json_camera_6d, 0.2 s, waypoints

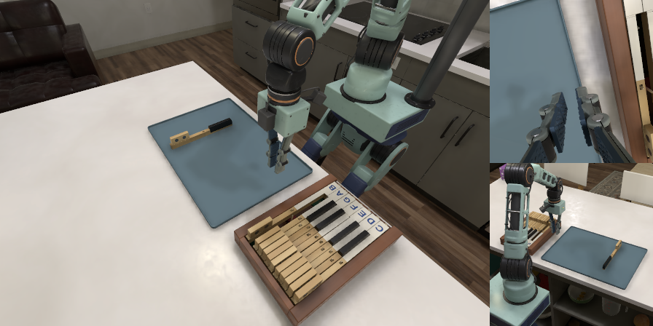R 78 -1 627, 1 70 71, 56 59 -59, 15. Base. Camera 562, -1 -69 -72
{"arm": {"position": [0.078, -0.001, 0.627], "rotation": [0.831, -0.405, 0.380, 0.555, 0.588, -0.588], "gripper": 0.015}, "base": [0.000, 0.000, 0.000]}

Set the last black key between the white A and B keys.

{"arm": {"position": [0.047, -0.033, 0.659], "rotation": [0.831, -0.406, 0.379, 0.556, 0.591, -0.585], "gripper": 0.015}, "base": [0.000, 0.000, 0.000]}
